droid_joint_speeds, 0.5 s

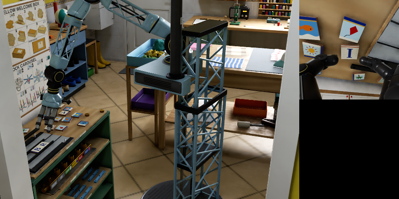R joints -31 55 16 104 -45 16 -39, 562 482 51, 13 14 -98, -53 85 5, 48, tips 0 -37 158, 30 125 156, 0 34 161, -30 124 157. Torso joints 686. Base. Camera -979 1642 978, 55 -74 -40, -80 -59 -1

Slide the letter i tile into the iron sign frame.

[-0.06, 0.08, -0.07, -0.04, -0.02, -0.07, 0.05, 0.68, 0.000, 0.000, 0.000, 0.000, 0.000, 0.000, 0.000, 0.000, 0.000, 0.000, 0.000, 0.000, 0.000, 0.000, 0.000, 0.000]
